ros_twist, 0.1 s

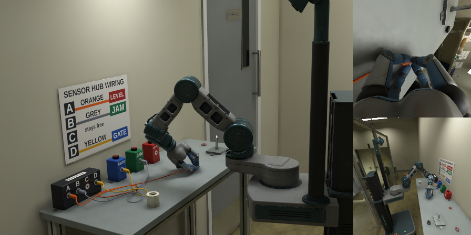R 442 -243 24, -50 -54 -68, -85 13 52, 11, tips 0 -20 156, 9 0 158, 0 10 158, -18 0 156. Base. Camera 35 1632 683, 24 -94 -22, -97 -24 -4

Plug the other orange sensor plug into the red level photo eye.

twist: {linear: {x: 0.001, y: 0.000, z: 0.057}, angular: {x: 0.00, y: 0.00, z: 0.00}}
gripper: {position: 0.000}
thumb: {thumb_x: 0.000, thumb_y: 0.000, thumb_z: 0.000}
index: {index_x: 0.000, index_y: 0.000, index_z: 0.000}
middle: {middle_x: 0.000, middle_y: 0.000, middle_z: 0.000}
ring: {ring_x: 0.000, ring_y: 0.000, ring_z: 0.000}
cmd_vel: {linear: {x: 0.000, y: 0.000}, angular: {z: 0.00}}
